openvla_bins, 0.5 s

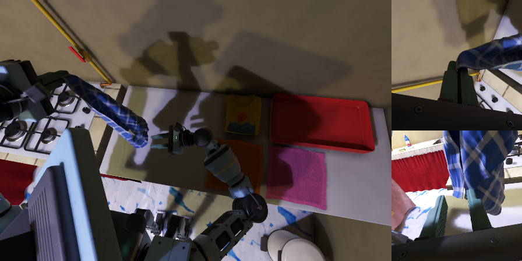R -172 47 741, -96 11 24, -2 -93 36, 29. L -323 -131 434, 19 -56 81, 0 82 57, 2. Base. Camera 898, -11 -35 -93

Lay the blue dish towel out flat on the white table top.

123 122 134 125 118 100 67 128 128 128 128 128 128 7 128 128 128
